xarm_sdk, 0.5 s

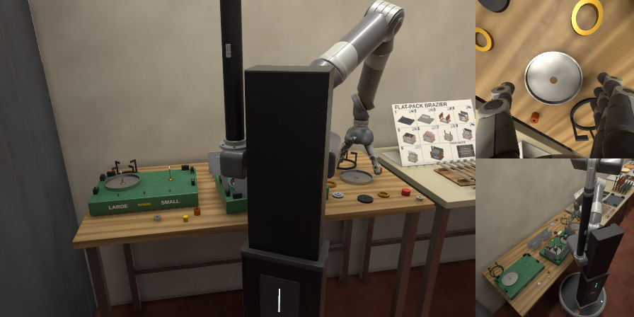R 581 -145 65, 0 0 -100, 37 93 0, 152, tips 0 -91 176, 30 88 178, 0 89 178, -30 89 178. Base. Camera -921 -193 656, 87 35 -36, 36 -93 -3
arm.set_servo_cartesian([581.2, -145.4, 64.9, 179.9, -0.2, 158.5])
arm.set_gripper_position(850)
arm.move_thumb(0.0, -90.6, 176.2)
arm.move_index(30.3, 88.3, 177.9)
arm.move_middle(0.0, 88.8, 178.2)
arm.move_ring(-30.3, 88.5, 178.0)
base.move(0.0, 0.0, 0.0)

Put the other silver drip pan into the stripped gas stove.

arm.set_servo_cartesian([581.8, -146.5, 43.4, 179.9, -0.2, 158.5])
arm.move_thumb(0.0, -90.5, 176.2)
arm.move_index(30.3, 88.2, 177.9)
arm.move_middle(0.0, 88.8, 178.1)
arm.move_ring(-30.3, 87.9, 178.0)
